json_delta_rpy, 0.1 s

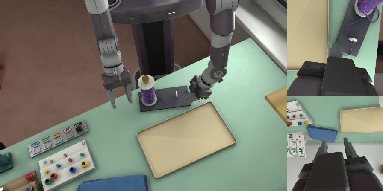R 501 -166 247, 54 3 -84, -31 93 -17, 55. L 432 113 60, 8 -44 -89, -99 -17 0, 1. Base. Camera 972 -35 1089, -50 -5 -87, 9 99 -11

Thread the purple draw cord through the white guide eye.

{"right": {"position": {"x": 0.0, "y": -0.3, "z": -0.1}}, "left": {"position": {"x": 8.2, "y": -15.8, "z": 1.9}, "rotation": {"roll": 0.3, "pitch": 0.0, "yaw": -0.7}, "grip": 0.03}}
